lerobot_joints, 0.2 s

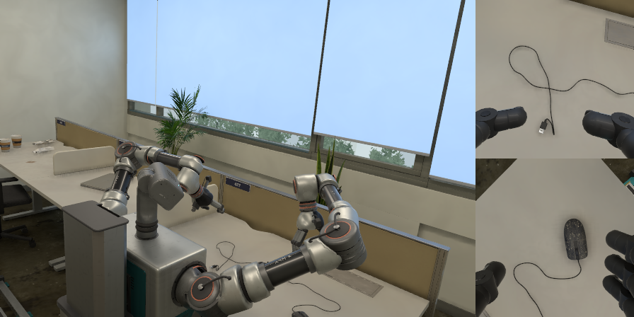R joints 130 45 -111 91 -75 115 78, 488 -337 273, -9 -34 -94, -79 60 -14, 90, tips 0 -55 145, 23 53 147, 0 53 146, -23 52 147. L joints 131 40 -97 123 -98 85 3, 497 151 273, 71 2 -70, 12 -99 9, 45, tips 0 32 129, 23 -103 129, 0 -30 131, -23 -98 133. Torso joints 500. Base. Camera -559 -844 861, 74 62 -24, 65 -75 7
{"right_j1.pos": 130.4, "right_j2.pos": 45.4, "right_j3.pos": -111.1, "right_j4.pos": 91.4, "right_j5.pos": -74.5, "right_j6.pos": 115.4, "right_j7.pos": 77.6, "right_grip.pos": 71, "right_thumb_x.pos": 0.0, "right_thumb_y.pos": -54.5, "right_thumb_z.pos": 145.0, "right_index_x.pos": 23.0, "right_index_y.pos": 52.9, "right_index_z.pos": 146.6, "right_middle_x.pos": 0.0, "right_middle_y.pos": 53.0, "right_middle_z.pos": 146.4, "right_ring_x.pos": -23.0, "right_ring_y.pos": 52.4, "right_ring_z.pos": 146.8, "left_j1.pos": 130.9, "left_j2.pos": 40.0, "left_j3.pos": -96.7, "left_j4.pos": 123.4, "left_j5.pos": -98.3, "left_j6.pos": 85.0, "left_j7.pos": 2.5, "left_grip.pos": 35, "left_thumb_x.pos": 0.0, "left_thumb_y.pos": 32.0, "left_thumb_z.pos": 129.2, "left_index_x.pos": 23.0, "left_index_y.pos": -102.5, "left_index_z.pos": 129.0, "left_middle_x.pos": 0.0, "left_middle_y.pos": -30.3, "left_middle_z.pos": 130.7, "left_ring_x.pos": -23.0, "left_ring_y.pos": -97.7, "left_ring_z.pos": 133.5, "t1.pos": 499.6, "forward.pos": 0.0, "left.pos": 0.0, "turn_left.pos": 0.0}

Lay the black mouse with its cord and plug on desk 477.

{"done": true}
